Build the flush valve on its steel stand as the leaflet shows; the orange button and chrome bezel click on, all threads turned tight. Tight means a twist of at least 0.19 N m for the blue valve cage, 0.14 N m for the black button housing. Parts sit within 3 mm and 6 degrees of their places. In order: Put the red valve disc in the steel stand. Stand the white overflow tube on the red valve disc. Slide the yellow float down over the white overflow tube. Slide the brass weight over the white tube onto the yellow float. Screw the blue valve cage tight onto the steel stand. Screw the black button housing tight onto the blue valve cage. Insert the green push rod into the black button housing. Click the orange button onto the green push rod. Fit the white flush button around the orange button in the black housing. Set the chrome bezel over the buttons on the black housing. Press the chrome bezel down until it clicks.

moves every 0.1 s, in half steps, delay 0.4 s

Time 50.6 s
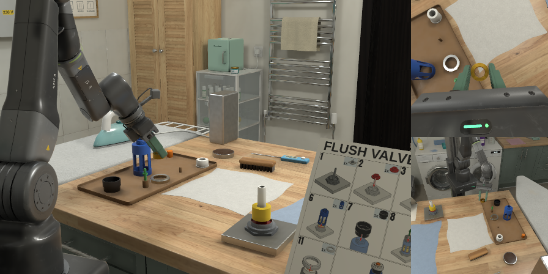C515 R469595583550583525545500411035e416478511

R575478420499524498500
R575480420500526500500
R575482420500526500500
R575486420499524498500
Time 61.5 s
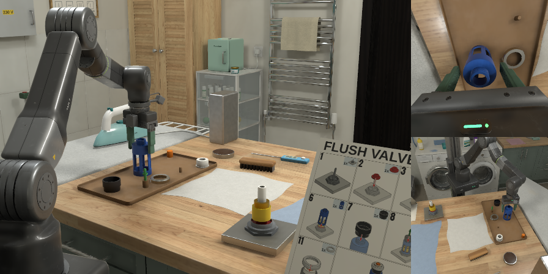C515 R444607632500600500578500438080e417507553

R501484497
R503456496500500500496
R509428487
R519412471500504500500
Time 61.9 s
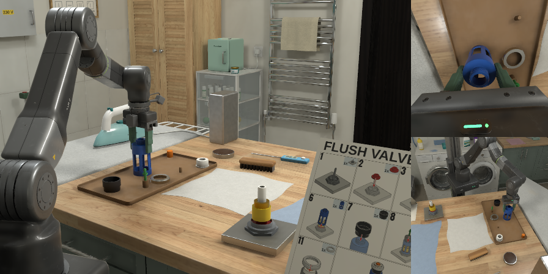C515 R444607632500600500578500438059e417507553

R534416451500508500500
R549434431500512500500
R559456419500514500500
R563470413500514500500
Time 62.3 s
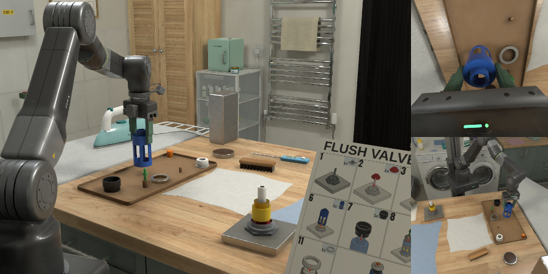C515 R446594629500600500577500437059e417501548

R565476412500514500500
R565478412499516498500
R564478410497516499500
R564478410498516501500
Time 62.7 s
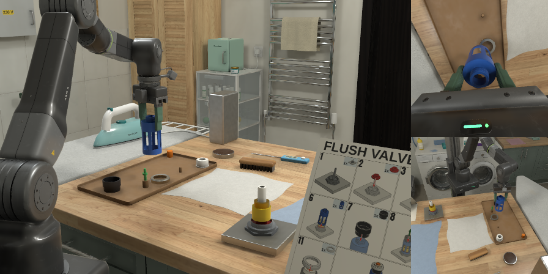C515 R458584613500600501571501430059e421491535

R565478412500514500500
R565478412499514498500
R562476411499516498500
R562476411500516500500
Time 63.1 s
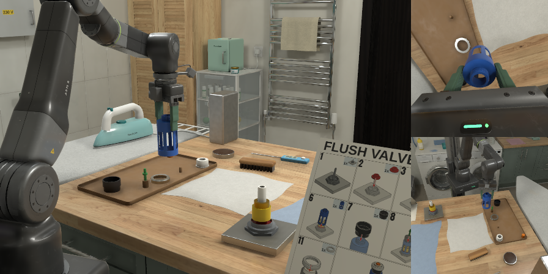C515 R472579595499600500562500422059e426485523

R565478412500514500500
R565480412498514501500
R562480411497514499500
R562480411499514498500
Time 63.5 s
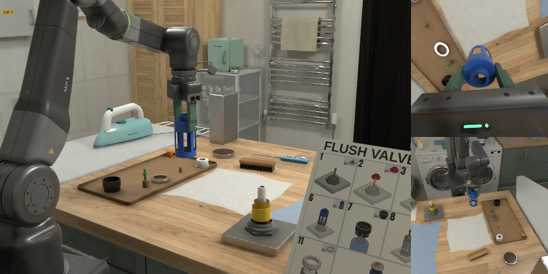C515 R486575576500600501553501415059e429481512

R564482410499514498500
R564486410500514500500
R565492412500514500500
R564494410499514498500
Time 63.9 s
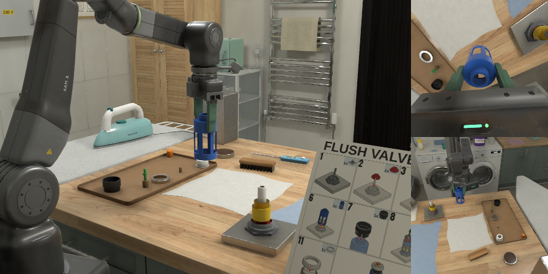C515 R500571558500600500544500410059e432479504

R562496411499512498500
R561498414499512498500
R557502420500510500500
R549506431500508500500
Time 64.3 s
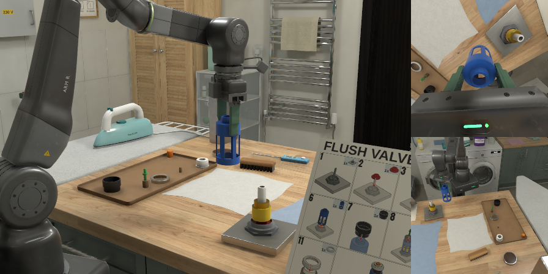C515 R514569539500600500535501406059e437479498

R534514451497506499500
R518520472497504499500
R506516489
R500508496
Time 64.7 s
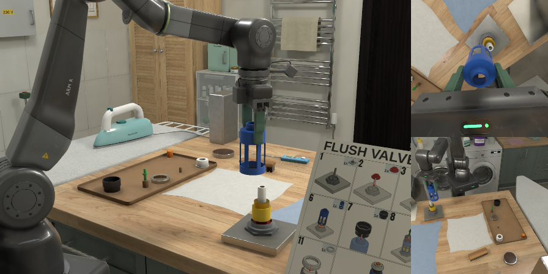C515 R527570522499600501527501404059e443480494

hold
hold
hold
hold
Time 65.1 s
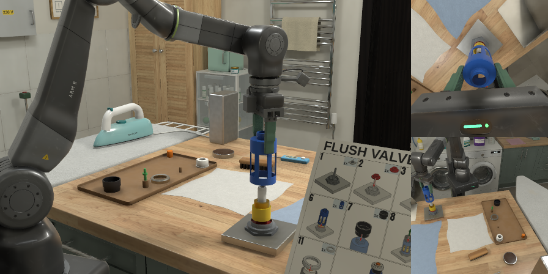C515 R529573518500600500526500403059e446481494

hold
R494498501
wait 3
R497512499
R497528499
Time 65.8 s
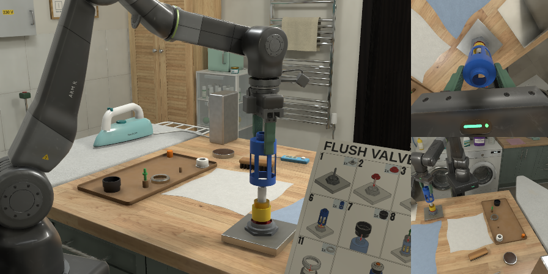C515 R529573518500600500526500403059e446481494

R497546499
R497556499
R497564499
R497564499
R497558499
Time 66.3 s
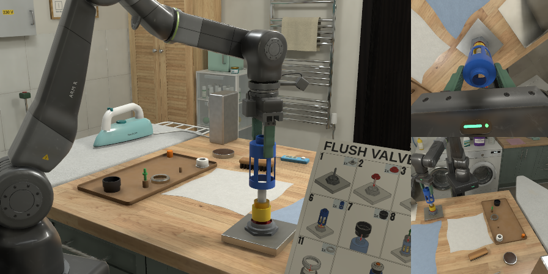C515 R529578518500600500526500403059e448482495

R497546499
R497534499
R497522499
R497510499
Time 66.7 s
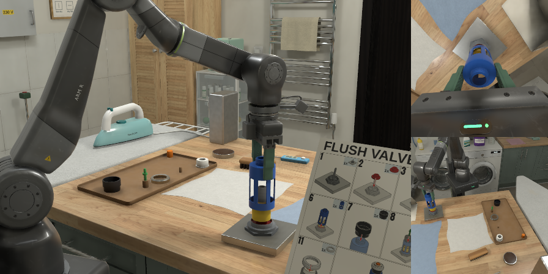C515 R529591518499600500526500403059e453485498

hold
hold
R496500500500538500500
R496500500500578500500
